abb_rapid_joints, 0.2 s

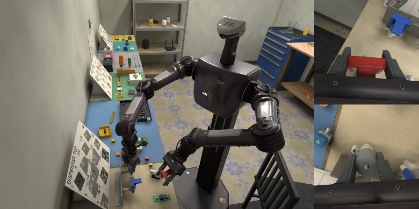R joints 71 18 -83 51 -79 -15 126, 586 -159 93, 0 0 -100, 9 100 0, 33. L joints 95 29 -122 108 -37 -41 -35, 551 42 177, 65 -14 -74, -22 -98 0, 54. Torso joints 876. Base. Camera 1005 438 1037, -58 -58 -58, -73 69 4
T_ROB_R: MoveAbsJ [70.9,18.2,-82.7,51.4,-79.5,-15.3,125.8], vmax, fine, tool0;
T_ROB_R: g_MoveTo 33.4;
T_ROB_L: MoveAbsJ [95.3,29.1,-121.8,108.0,-37.2,-40.9,-35.2], vmax, fine, tool0;
T_ROB_L: g_MoveTo 54.2;
Set_torso [876.1];
Set_base [0.0,0.0,0.0];

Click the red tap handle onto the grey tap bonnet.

T_ROB_R: MoveAbsJ [71.3,18.0,-83.5,51.5,-79.4,-15.2,133.2], vmax, fine, tool0;
T_ROB_R: g_MoveTo 45.4;
T_ROB_L: MoveAbsJ [95.4,29.1,-121.8,108.1,-37.2,-40.9,-35.2], vmax, fine, tool0;
T_ROB_L: g_MoveTo 44.3;
Set_base [-0.1,0.1,0.0];
